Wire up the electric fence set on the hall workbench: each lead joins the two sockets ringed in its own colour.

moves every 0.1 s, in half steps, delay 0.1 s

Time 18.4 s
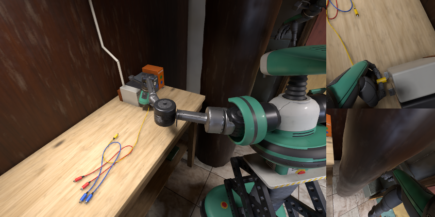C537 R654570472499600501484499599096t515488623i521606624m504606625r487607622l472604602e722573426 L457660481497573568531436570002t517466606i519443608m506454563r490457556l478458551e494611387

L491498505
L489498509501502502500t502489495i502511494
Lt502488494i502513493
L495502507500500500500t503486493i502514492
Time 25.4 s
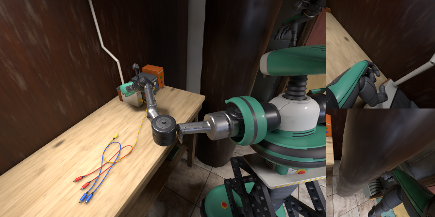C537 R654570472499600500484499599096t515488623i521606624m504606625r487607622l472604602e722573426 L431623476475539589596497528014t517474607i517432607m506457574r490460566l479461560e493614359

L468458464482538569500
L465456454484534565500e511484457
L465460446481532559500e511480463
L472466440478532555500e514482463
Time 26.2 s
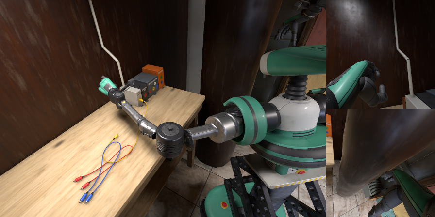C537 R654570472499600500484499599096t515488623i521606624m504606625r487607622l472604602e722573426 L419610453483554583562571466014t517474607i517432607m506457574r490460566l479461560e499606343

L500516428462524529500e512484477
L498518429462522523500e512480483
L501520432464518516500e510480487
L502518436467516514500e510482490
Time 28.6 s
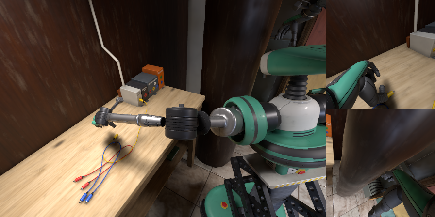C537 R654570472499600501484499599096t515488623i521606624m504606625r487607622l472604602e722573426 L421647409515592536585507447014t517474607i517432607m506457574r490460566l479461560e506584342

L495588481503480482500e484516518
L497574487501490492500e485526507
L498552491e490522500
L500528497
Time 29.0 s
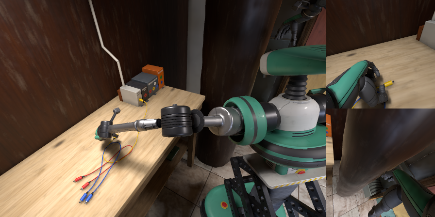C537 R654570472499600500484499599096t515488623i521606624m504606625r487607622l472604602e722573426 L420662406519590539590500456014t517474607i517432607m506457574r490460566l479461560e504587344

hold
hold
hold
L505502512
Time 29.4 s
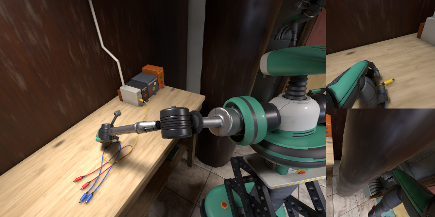C537 R654570472499600501484499599096t515488623i521606624m504606625r487607622l472604602e722573426 L420664406519590539590500456014t517474607i517432607m506457574r490460566l479461560e503589344

L509506524502500499500
L509518524e496498514
L507528515
L504530507
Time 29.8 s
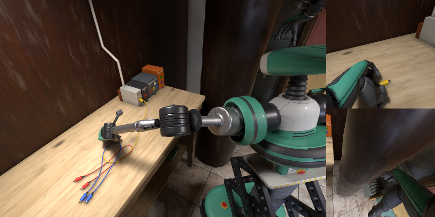C537 R654570472499600501484499599096t515488623i521606624m504606625r487607622l472604602e722573426 L422668410520590539590500456014t517474607i517432607m506457574r490460566l479461560e502589347

L501524502
L500514500
hold
hold
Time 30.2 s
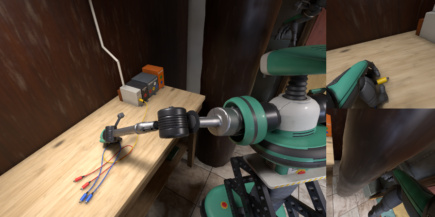C537 R654570472499600501484499599096t515488623i521606624m504606625r487607622l472604602e722573426 L422671410519590540590500456014t518474606i517432607m506457574r490460566l479461560e501591347

Lt499501500
Lt499497500i500503500
Lt500495500i501505500
L500500500
Li500505500
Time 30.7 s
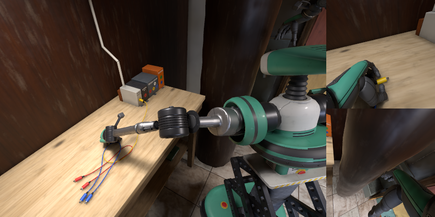C537 R654570472499600501484499599096t515488623i521606624m504606625r487607622l472604602e722573426 L422671410519590539590500456009t518470606i518436608m506457574r490460566l479461560e501591347

Li500505500
Lt499499500i500505500
Lt500498500i501505500
Lt500497500i501505500
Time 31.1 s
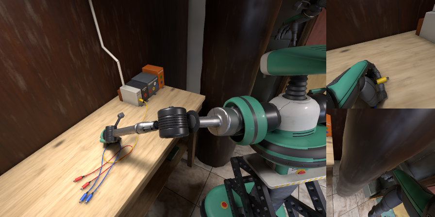C537 R654570472499600500484499599096t515488623i521606624m504606625r487607622l472604602e722573426 L422671410519590539590500456004t518468606i518442608m506457574r490460566l479461560e501591347

Lt500498499i500502499
Lt501491496i502508495m500500498r500499498l500500498
L501496502t501488493i502511492m500500497r500500497l501500497
L504474505t501493497i501507496m500500497r500500497
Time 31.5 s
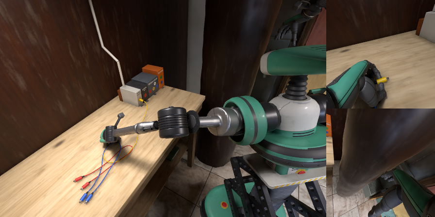C537 R654570472499600500484499599096t515488623i521606624m504606625r487607622l472604602e722573426 L422671411520590539590500456001t518466605i519443607m506456572r490460564l479461558e501591347

L509452508501498502500t501493497i501508497m500500497r500500497l501499497
L530434524511494504500m500500497r500500497
L553428545522488508500m500500497r500500497l500500498e539446475
L565442560533480512500m500500497r500500497l500500498e541470453
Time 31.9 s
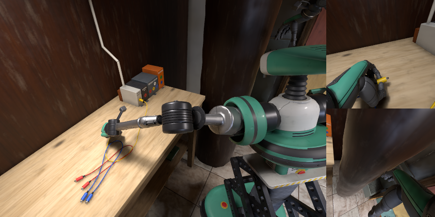C537 R654570472499600500484499599096t515488623i521606624m504606625r487607622l472604602e722573426 L428658416514587548592507461001t518466606i518443608m506456568r490460561l479460555e507581344

L574464568540474514500t501492496i502509495m500500497l500500498
L580476579540468511500t501490495i502511494m500500497r500499497l500499498
L584484586534464506500t500493496i501508495m500500497l500499498e496568451
L586488592523462497500m500499498e476550496
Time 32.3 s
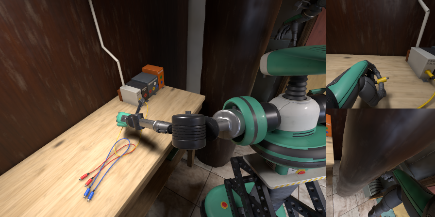C537 R654570472499600501484499599096t515488623i521606624m504606625r487607622l472604602e722573426 L444651434493571570597522487001t518466606i518443608m506456564r490459557l479460552e511589330

L585488596513462484500t501491495i502510494m500499498r499499499l500499499e462526539
L580494594504462471500t501489494i502511493m500499499l500499499
L577500590498462460500t502487493i503513492r500499499
L570500585496464454500t502486492i503514491r500498499
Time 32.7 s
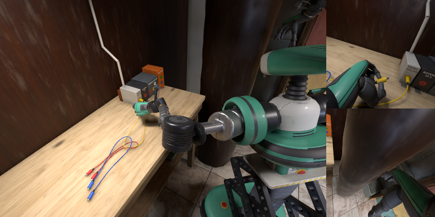C537 R654570472499600500485499599096t515488623i521606624m504606625r487607622l472604602e722573426 L462649454486569571599503517001t518466606i518443607m506455563r490458556l478458551e501596343

L565500579496468451500t502484491i503516490
L561502577498470450500t502483490i504517489
L556502578499472449500
L556504581502472449500
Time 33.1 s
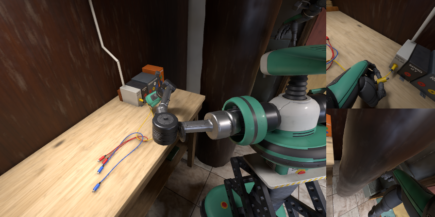C537 R654570472499600501484499599096t515488623i521606624m504606625r487607622l472604602e722573426 L475649471497573568586467539001t517466606i519443607m506455563r490457556l478458551e493612364

L557506585503470451500
L559508594506466456500
L557512601508462462500
L547520604507460474500
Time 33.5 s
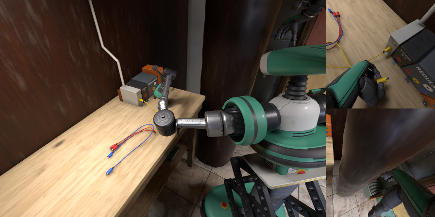C537 R654570472499600501484499599096t515488623i521606624m504606625r487607622l472604602e722573426 L488651492504570571558440556001t517466606i519443607m506455563r490457556l478458551e496627391

L533528600504462486500
L514532574503474495500
L496530542
L491518518501498502500
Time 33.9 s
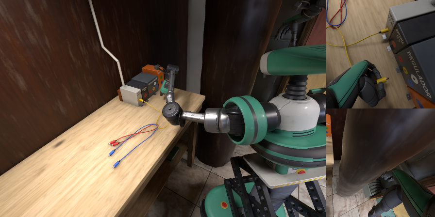C537 R654570472499600500484499599096t515488623i521606624m504606625r487607622l472604602e722573426 L491657507495569572541435564001t517466606i519443607m506455563r490457556l478458551e504631408

hold
Lt502484491i503516490
Lt501488494i502512493m500500499
Lt501492496i502509496r500500499
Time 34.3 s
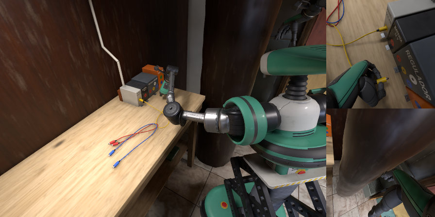C537 R654570472499600501484499599096t515488623i521606624m504606625r487607622l472604602e722573426 L491658509495569572542436564001t517466606i519443608m506455563r490457556l478458551e506632410

hold
Li496508496
Li499509495m500500501
hold
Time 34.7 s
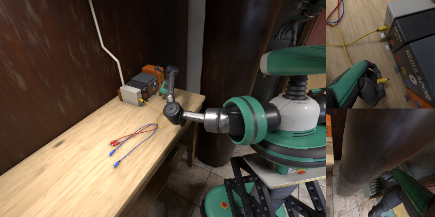C537 R654570472499600500484499599096t515488623i521606624m504606625r487607622l472604602e722573426 L490659509495569572542436564002t517466606i519443608m506455562r490457555l478458551e505632410

L489500506497496497500
L475502513494490492500
L467502520490486485500
L462500523489482480500
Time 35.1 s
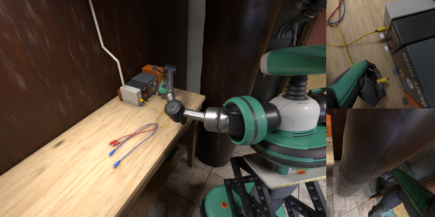C537 R654570472499600501484499599096t515488623i521606624m504606625r487607622l472604602e722573426 L486659511495572569533436569002t517466606i519443608m506455563r490457555l478458551e509630416

L467498522493486485500t502490495i502511494r500500501
L474498516t502488494i502512493
L484498508t502486493i501514492
Lt502488494i499512494r500500499
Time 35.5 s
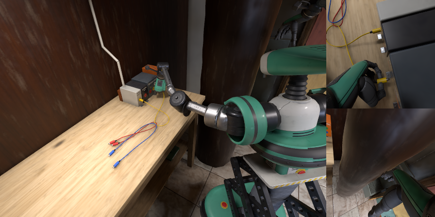C537 R654570472499600501484499599096t515488623i521606624m504606625r487607622l472604602e722573426 L480659515496575566525437573001t516466606i520444608m506455563r490457556l478458551e515624424

Lt502491495i500509495m500500499
hold
hold
L498500501500502500500
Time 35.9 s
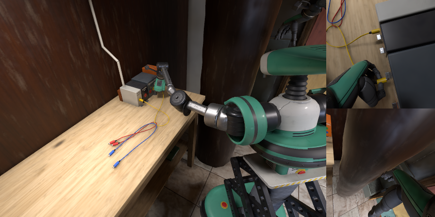C537 R654570472499600500484499599096t515488623i521606624m504606625r487607622l472604602e722573426 L480659515496575566525436573002t516466606i518443608m506455562r490457555l478458551e515624424

L494502502501504502500
L491502505501504502500
L491500505
L492498506
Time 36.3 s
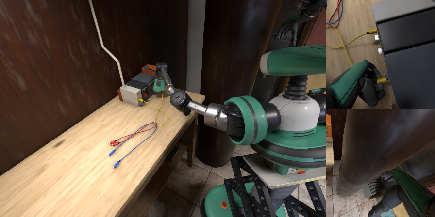C537 R654570472499600501484499599096t515488623i521606624m504606625r487607622l472604602e722573426 L478660516497574567527436572002t516466606i518443608m506455562r490457555l478458551e516623425

L491498508t502490496i502510495m500500501r499500500
Lt503488495i503512494
Lt503486493i503514492
Lt503485492i500516490
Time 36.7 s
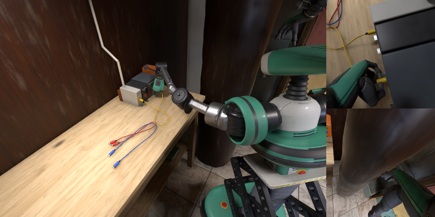C537 R654570472499600501484499599096t515488623i521606624m504606625r487607622l472604602e722573426 L478660516497575566527437573001t515465606i525443609m506455563r489457556l478458551e517622426

Lt504484491i497517489
Lt506482489i503519487
hold
L497500500t505485492i503515490m500500499
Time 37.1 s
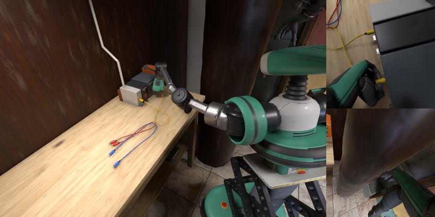C537 R654570472499600501484499599096t515488623i521606624m504606625r487607622l472604602e722573426 L477659517497574567527436572001t514465606i518444608m506455563r489457556l478458551e517622426

L494500502t504490495i502511494m500499499r500499499l500499499
L493500504
L489500506t505488495i503512493
L488500507t505487493i503514491m500500501r500500501l501501501
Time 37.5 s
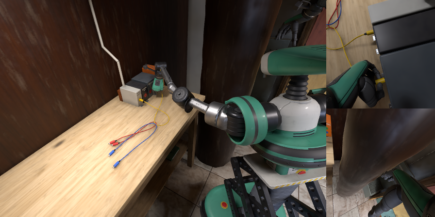C537 R654570472499600501484499599096t515488623i521606624m504606625r487607622l472604602e722573426 L477659517497575567527436572001t513465606i518443608m506454562r490456555l478457550e519621427

L488500510t506485492i504516490
L486500511t506484492i504518489
Lt506482491i504519488
hold
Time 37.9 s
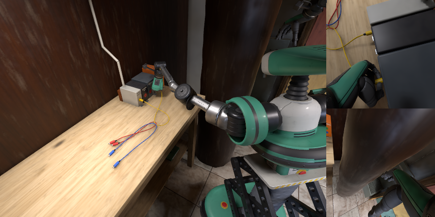C537 R655570471499600501484499599096t515488623i521606624m504606625r487607622l472604602e722573426 L476659517497575566526437573001t513464605i518442608m506454563r490457556l478458551e521618430

L488502507
hold
hold
hold
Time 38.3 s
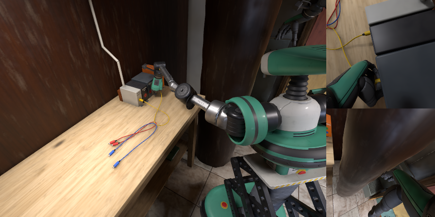C537 R654570472499600501484499599096t515488623i521606624m504606625r487607622l472604602e722573426 L475659518497575566526437573000t512463605i518442609m506454563r490457556l478458551e521618430

hold
L492498509t508478486i505524483
L490496510t509477485i506525481
L490496510t509478485
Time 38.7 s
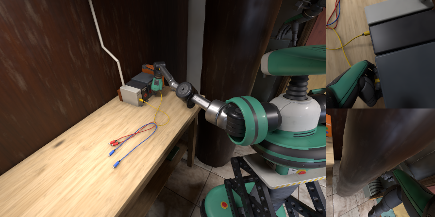C537 R654570471499600501484499599096t515488623i521606624m504606625r487607622l472604602e722573426 L475659518497575566526437573000t511462605i518441609m506454563r490457556l478458551e524615432

L492498509i506526481e511488507
L497498505e483512486
L502500499501502502500e464530475
L503500495
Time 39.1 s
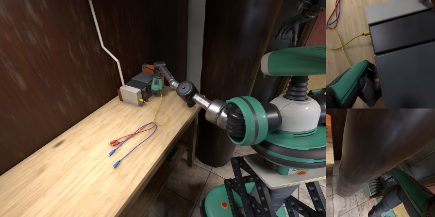C537 R654569472499600501484499599096t515488623i521606624m504606625r487607622l472604602e722573426 L475659518496574567527437572000t512462605i518441608m506454563r490457556l478458551e521618430

L505500493
L505500496
hold
hold
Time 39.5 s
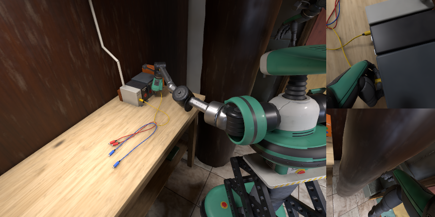C537 R654570472499600500484499599096t515488623i521606624m504606625r487607622l472604602e722573426 L476660518497574567527436572000t513464606i519443608m506454563r490457556l478458551e519620428

Lt506481489i504520487
L500498500t502493497i501508497
Lt500501500i500499500
hold
L501500502t500501499i500498499
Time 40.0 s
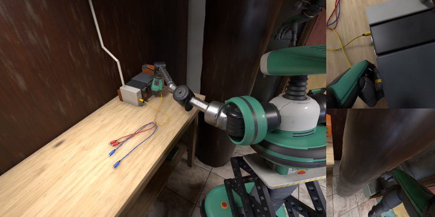C537 R654570472499600501484499599096t515488623i521606624m504606625r487607622l472604602e722573426 L475659517497574567527436572002t513465606i518441609m506454563r490457556l478458551e519619428

L502498499t500502499i500498499
L505484488497498503500t501506501i499494499m500501502r500501501l500501501
L512468474495496507500t503508502i499492499m500502506r500500503l501502503
L533454462490492516500t503505501i499495500m500502507r500501504l501502505
